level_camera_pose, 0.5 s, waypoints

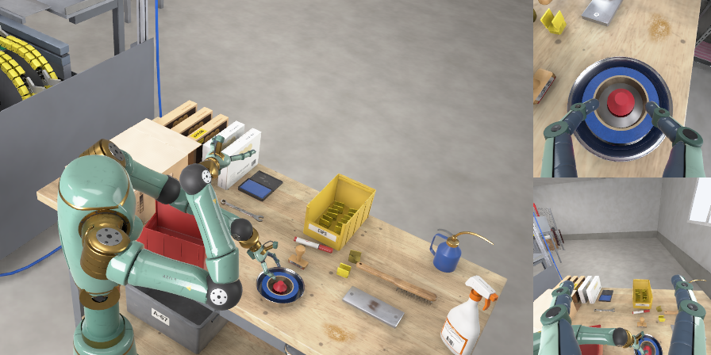R 9 869 1248, 44 7 90, 90 -1 -44, 83, tips 0 -50 96, 0 49 97. L 167 1403 1380, 66 73 -18, -27 0 -96, 41, tips 0 26 97, 0 -26 97. Camera 1498, 6 61 79, 100 -10 0
R502717562544507590590499456083t500500500i500500500 L542851595566573482473500404041t500500500i500500500

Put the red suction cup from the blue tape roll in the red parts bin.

L546867594566573482474500404042
